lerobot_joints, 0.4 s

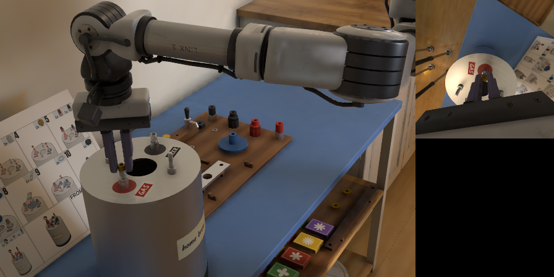R joints -87 105 89 84 76 93 65, 653 393 306, 0 0 -100, 89 45 0, 13. Torso joints 630. Base. Camera 215 1001 776, 36 -78 -51, -92 -39 -5
{"j1.pos": -86.6, "j2.pos": 104.6, "j3.pos": 88.6, "j4.pos": 84.0, "j5.pos": 75.8, "j6.pos": 93.0, "j7.pos": 65.5, "grip.pos": 12, "t1.pos": 630.1, "forward.pos": 0.0, "left.pos": 0.0, "turn_left.pos": 0.0}

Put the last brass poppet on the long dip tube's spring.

{"j1.pos": -86.5, "j2.pos": 104.9, "j3.pos": 88.4, "j4.pos": 83.9, "j5.pos": 75.6, "j6.pos": 93.3, "j7.pos": 65.5, "grip.pos": 24, "t1.pos": 630.1, "forward.pos": -0.2, "left.pos": 0.1, "turn_left.pos": 0.0}
